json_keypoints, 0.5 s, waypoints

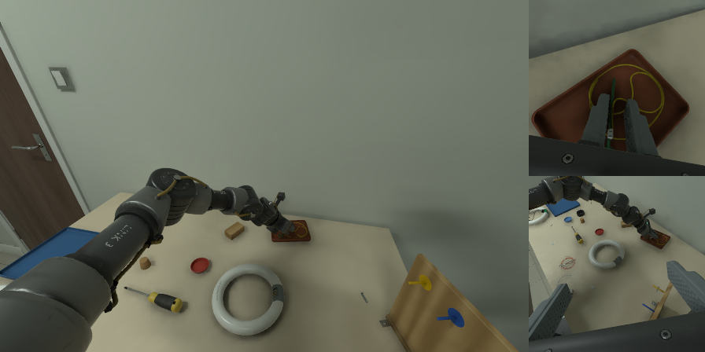R 365 -218 482, 35 76 -54, 93 -35 10, 110. L 781 170 26, 61 -32 -72, -47 -89 0, 19. Base. Camera 136 32 608, 82 31 -47, 35 -94 0
{"right": {"points": [323.0, -309.2, 547.1, 304.1, -194.8, 475.0, 425.2, -240.2, 488.5]}, "left": {"points": [707.6, 208.8, 112.6, 771.9, 152.8, 25.9, 790.0, 187.3, 25.8]}, "base": [0.0, 0.0, 0.000]}

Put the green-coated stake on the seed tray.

{"right": {"points": [322.6, -309.0, 547.2, 303.8, -194.7, 475.2, 424.8, -240.1, 488.7]}, "left": {"points": [684.6, 221.2, 188.4, 739.6, 147.6, 101.7, 776.3, 217.4, 101.6]}, "base": [0.0, 0.0, -0.001]}
